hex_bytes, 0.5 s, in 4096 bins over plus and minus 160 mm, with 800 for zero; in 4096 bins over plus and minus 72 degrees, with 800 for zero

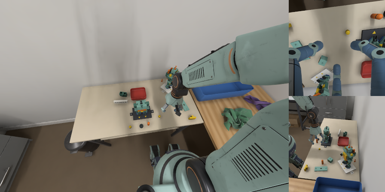R 159 555 262, -2 100 0, -88 -1 47, 64, tips 0 -40 147, 35 20 147, -35 20 147. Base. Camera 705, 0 85 53, 100 0 0

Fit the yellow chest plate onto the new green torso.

67F2E8A798057F3B5A8BF800800800800800800800800800800800800
